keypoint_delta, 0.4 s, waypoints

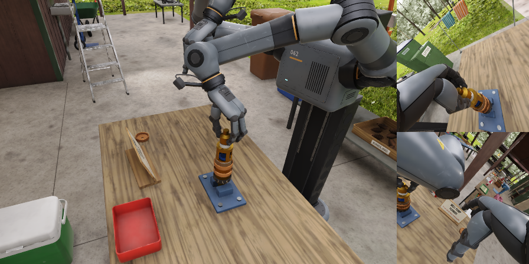R 3 286 775, 0 100 0, -84 0 -54, 71, tips 17 -13 122, 29 105 124, 6 44 75, -13 40 67. L 76 404 548, 0 100 0, -77 0 64, 24, tips 16 -27 123, 25 -67 125, 6 -67 124, -14 -42 56. Base. Camera 625, 0 58 82, 100 -1 0

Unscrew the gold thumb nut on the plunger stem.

R501500500496500498503499503t500500500i500500500m500499500r500500500 L500499500498500503504500496t500502500i500497500m500497500r500500500 B500500500
